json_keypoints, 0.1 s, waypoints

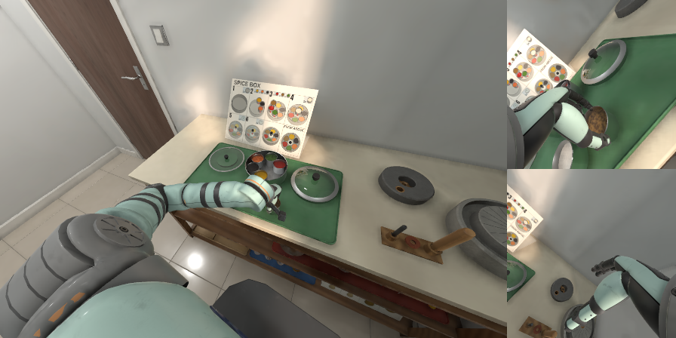R 522 -139 537, 0 0 -100, 100 0 0, 81, tips 13 -10 103, 18 89 104, 3 90 105. L 411 175 46, -1 -1 -100, -100 -4 1, 33, tips 13 -8 104, 13 -70 105, 5 -36 61. Base. Head 32 42. Camera 118 45 568, 56 39 -73, 52 -85 -6
{"right": {"points": [522.2, -138.2, 656.7, 471.8, -138.6, 536.8, 572.4, -138.6, 536.6], "thumb": [12.6, -10.3, 103.3], "index": [17.8, 89.0, 104.3], "middle": [3.4, 89.6, 105.3]}, "left": {"points": [411.2, 175.8, 166.1, 384.2, 174.1, 46.2, 437.0, 176.3, 45.9], "thumb": [12.6, -7.9, 104.5], "index": [12.8, -70.4, 105.4], "middle": [5.5, -36.3, 61.0]}, "base": [0.0, 0.0, 0.000], "head": [0.556, 0.731]}

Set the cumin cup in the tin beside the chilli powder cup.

{"right": {"points": [522.0, -138.4, 656.9, 471.6, -138.4, 536.9, 572.2, -138.4, 536.8]}, "left": {"points": [412.0, 176.5, 171.1, 392.3, 174.4, 51.2, 431.1, 176.7, 51.1], "thumb": [13.2, -17.5, 103.5], "index": [13.4, -59.6, 104.4], "middle": [5.5, -36.2, 59.5]}, "base": [0.0, 0.4, 0.000], "head": [0.549, 0.728]}
